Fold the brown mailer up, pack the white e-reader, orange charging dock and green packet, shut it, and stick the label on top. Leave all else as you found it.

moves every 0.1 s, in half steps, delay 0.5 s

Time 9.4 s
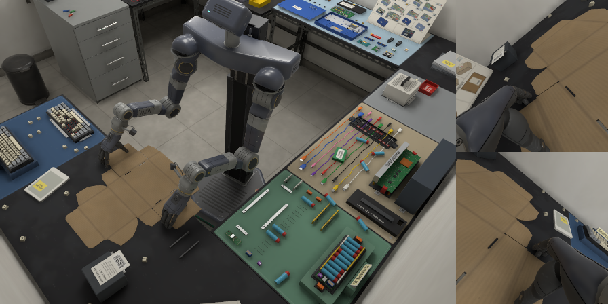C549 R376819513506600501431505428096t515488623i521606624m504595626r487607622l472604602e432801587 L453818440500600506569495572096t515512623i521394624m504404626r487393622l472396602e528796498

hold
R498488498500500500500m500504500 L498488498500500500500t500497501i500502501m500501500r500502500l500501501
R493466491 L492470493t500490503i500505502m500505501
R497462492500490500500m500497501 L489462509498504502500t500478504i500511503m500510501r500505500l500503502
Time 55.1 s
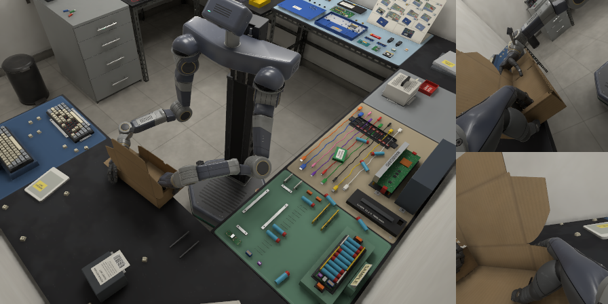C549 R394817486549553430435469431095t524496624i521607624m504605625r488606622l472604602e447805585 L448812464495600495579501439018t516466623i522433625m504433624r488431621l472429609e539779473

Lt503469486m501506499r500502500l500502500
Lt503468485i500520492m501505499r500503500l500502500
Rt482498498 Lt503468484m500505499l500502500
Rt479498498 Lt503467483i499518493m500504499r500503500l500502500
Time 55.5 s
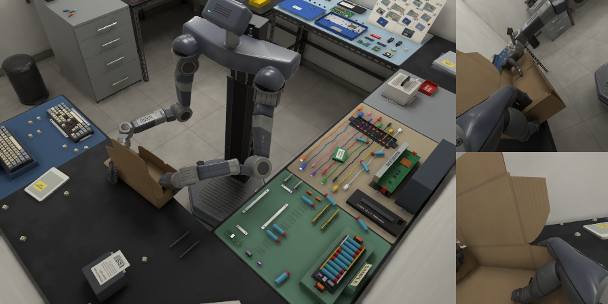C549 R394817486549552430435469431094t524497625i521606624m504605625r488606622l472604602e447805585 L448812464495600495579501439014t515465623i521437625m504436623r488434620l472431609e539779473

Lt503466482i498518492m500504499r500503499l500502500
Rt480498498 L494494506t503465481i498520491m500505498r500503499l500502500
Lt504464480r500503499l500502500
Lt503463479m500506497r500502500l500502500
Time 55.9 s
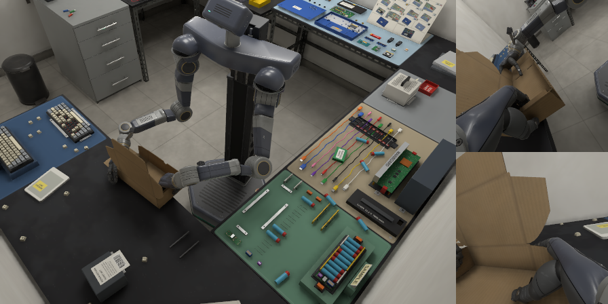C549 R394817486549552430435469431094t524496625i521606624m504605625r488606622l472604602e447805585 L449813463495600495579501439004t516461623i522443624m505441623r488438621l472433609e539779473

Lm500505498l500502500
Rt481498498i500503498 Lt500462478l500502500
Lr500502500l500502500
Rt482498498
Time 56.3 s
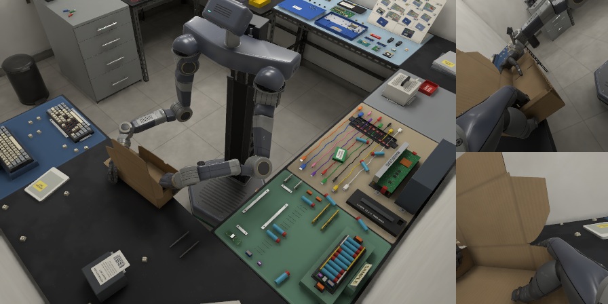C549 R394817486549552430435469431094t524497625i521606624m504605625r488606622l472604602e447805585 L448812463495600495579501439004t517461623i525444624m504442623r488440620l473436609e539779473

Rt483498498 L496494506502502502500i491519490r500503499l500502500
Rt484497498 L496492506506502506500
Rt485497498 L495488508509502511500
Rt486497498 L495490508507502509500t500462478i493520490l500502499
Rt487496497
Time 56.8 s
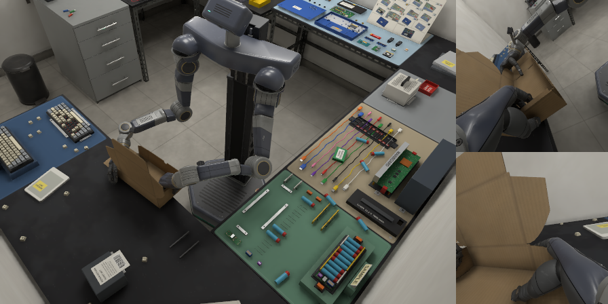C549 R394817486549553430435469431094t525497625i521607624m504605625r488606622l472604602e447805585 L448812463494600495579501439004t519462624i528445624m504443623r488442620l473439609e539779473

L494494506
Rt486495498 Li499519490m501505497r501503499l501501500
Rt486495498
L492494505502500502500
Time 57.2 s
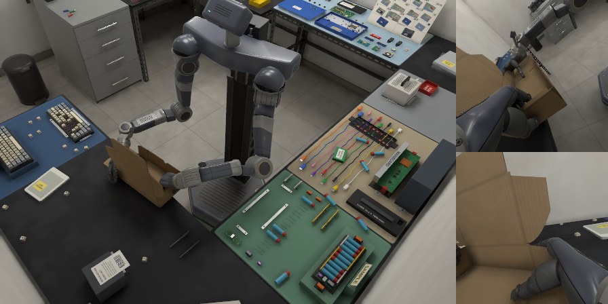C549 R394817486549553430435469431094t526497625i521607624m504605625r488606622l472604602e447805585 L449811464490599499579508439004t517462624i522444624m504442623r488442620l472440609e540781474

L494496506500500500500t501462478i494520490r500503499
L493506508495500492500
Rt486495498i499502499 L491518507487502483500
Rt487494498 L489526507482502477500i499519491l501501500
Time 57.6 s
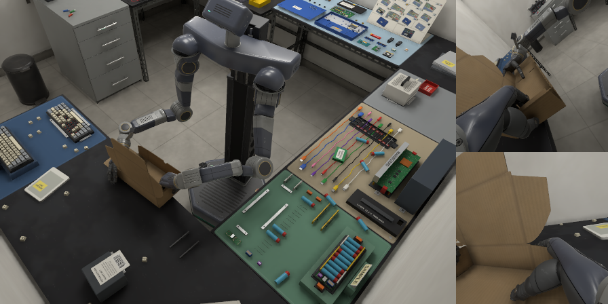C549 R394817486548553430435468431095t527497624i521607624m504605625r488606622l472604602e447805585 L448811464490599499579508439004t517462624i526445624m505443622r488442620l473441609e540781474

Rt488493498 L489530507482500475500t502469485i501515494m500503499l500501500
Rt488493497i499501499 L489524507487500483500t501487496i499506498m500501500r500501500
Rt488492497i500501499 L494520506t499500500i498499500m500499501r500498501l499499500
Rt488491496 L496516504500500500500t500500499i499497501m500497501r500496501l500497500
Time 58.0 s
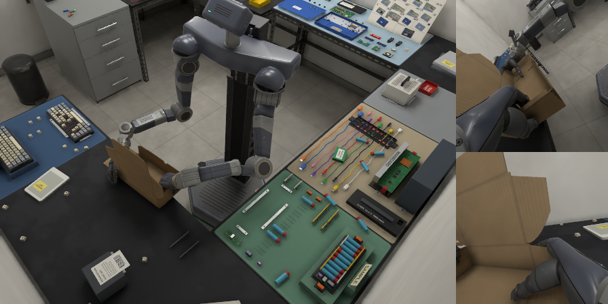C549 R394817486548553430435468431094t525497624i521607624m504605625r488606622l472604602e447805585 L449813464496600494579499438004t515462624i519444624m505443622r488442620l473441609e538779473

Rt488490496i500501499 L496510502504500502500t500501499i499495501m500495501r500495500l500495500
Lt500499499m500498500r500498500
Rt487491497 L500502504i499499500m500502500
Rt487490497 Lt499497499
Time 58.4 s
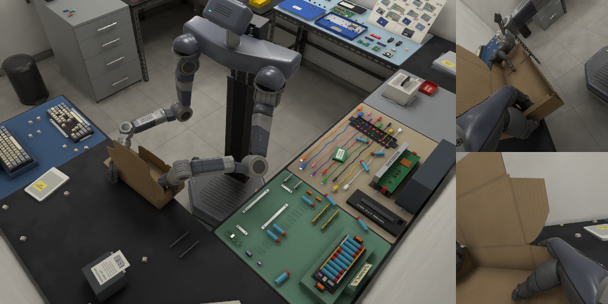C549 R394817486548553430435468431094t525497625i521607624m504605625r488606622l472604602e447805585 L448816464508599485578485439007t515466625i520445624m505443622r488443620l473441609e534776472

Rt487490496 Lt499496499
Rt487489496 L500500500t500497499i500498500m500499500r500498500l500498500
Rt487488495 L500488500504500504500
Ri500503498 L502472498507500511500t500497499e512496495
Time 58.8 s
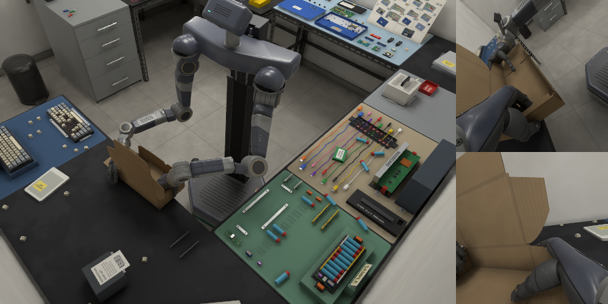C549 R394817486547554430435467431095t525496624i521606624m504605625r488606622l472604602e447805585 L448816464507599486578486439013t515469624i519441625m505442622r488440620l473437609e534777472

Rt487487495 L500452494511500509500
Rt486487495 L497436490510500505500t500497499
Rt486486494 L492432495508500503500t500498499
Rt486485494i499504498 L492440501
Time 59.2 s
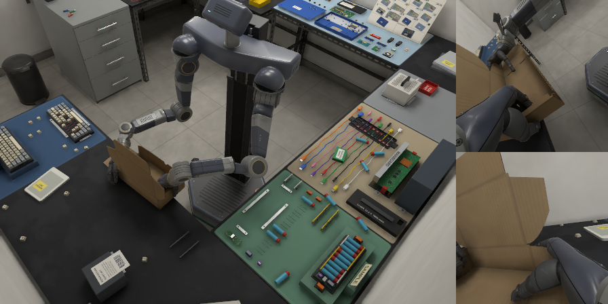C549 R394817486548553430435468431095t526496624i521606624m504605625r488606622l472604602e447805585 L448815464504599488578489439013t515469624i519440625m505442622r488438620l473435609e535777472

L485468511t500498499
Rt486484493 L479500516t500503500i500499500m500498501r500499500l500499500
L483520513t500504501i501498500m500496502r499498501l500498500
Rt486484493 L494528506t500504501i502497500m499496502
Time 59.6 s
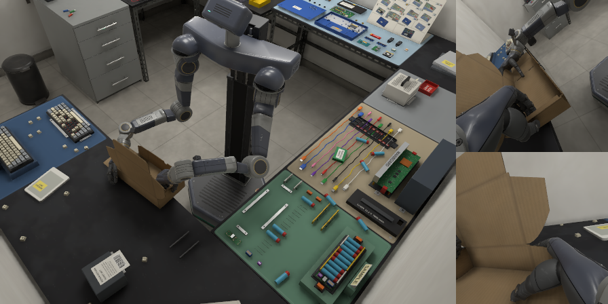C549 R394817486548553430435468431095t526495624i521606624m504605625r488606622l472604602e447805585 L447803463500600494579496438012t515468624i519439625m505441622r488438620l473435609e534773469

Rt486485493i500503498 L500530502t500503501m499497501
Rt486484493i500503498 L502532498r500499500
Rt486484493i500503498 L502524498t500507502
Rt486485493 L504514496t500510503i500500501
